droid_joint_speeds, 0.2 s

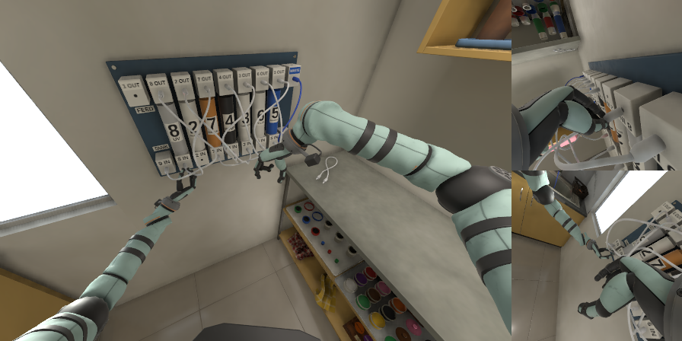R joints 80 44 -56 97 118 -79 13, 456 -6 1178, -1 1 -100, 21 98 0, 31, tips 13 9 104, 13 69 105, 5 36 62. L joints 18 29 -9 70 -21 51 -111, 580 311 1082, 62 6 78, -44 85 29, 4, tips 12 -32 105, 17 -48 106, 3 -48 106. Torso joints 361. Base. Head 4 38. Camera 95 6 1503, 77 5 -64, 7 -100 0

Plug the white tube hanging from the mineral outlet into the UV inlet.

[0.00, -0.01, 0.00, -0.01, 0.00, 0.00, -0.01, 0.61, 0.000, 0.000, 0.000, 0.000, 0.000, 0.000, 0.000, 0.000, 0.000, 0.11, -0.14, 0.08, -0.29, -0.10, 0.27, -0.37, 1.00, 0.000, 0.000, 0.000, 0.000, 0.000, 0.000, 0.000, 0.000, 0.000, 0.000, 0.000, 0.000, 0.00, 0.00, 0.00]
